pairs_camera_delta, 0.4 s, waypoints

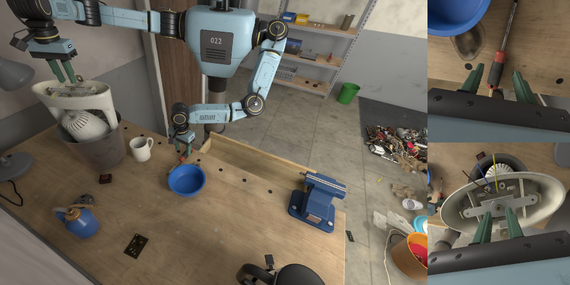R -496 -216 648, -6 72 70, -100 -4 -5, 26. L -145 35 903, -4 72 70, -86 -38 34, 54. Camera 882, 5 -71 -70

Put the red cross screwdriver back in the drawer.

R: position x=-1 y=+20 z=+21 rotation rx=+0.0 ry=+0.1 rz=+0.1 | L: position x=+0 y=+30 z=+32 rotation rx=+0.0 ry=+0.3 rz=+0.3
